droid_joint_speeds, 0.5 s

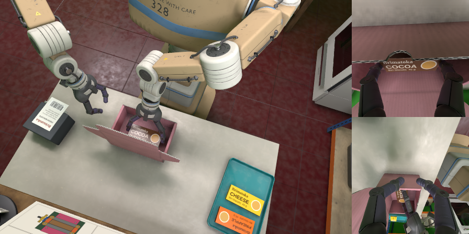R joints 105 23 -110 89 -62 19 -26, 434 -144 105, -2 26 -97, -100 -8 0, 26, tips 0 -21 146, 0 21 147. L joints 99 -12 -119 85 -66 -17 103, 452 33 36, 45 4 -89, -8 100 0, 124, tips 0 71 146, 0 -70 147. Torso joints 454. Base. Camera 650 189 854, -35 -9 -93, -39 92 6

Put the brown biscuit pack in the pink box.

[0.00, 0.00, 0.00, 0.00, 0.00, 0.00, 0.00, 0.79, 0.000, 0.000, 0.000, 0.000, 0.000, 0.000, -0.08, 0.00, -0.02, -0.05, 0.02, -0.06, -0.04, 0.00, 0.000, 0.023, -0.006, 0.000, -0.033, -0.009, 0.000, 0.000, 0.000, 0.000]
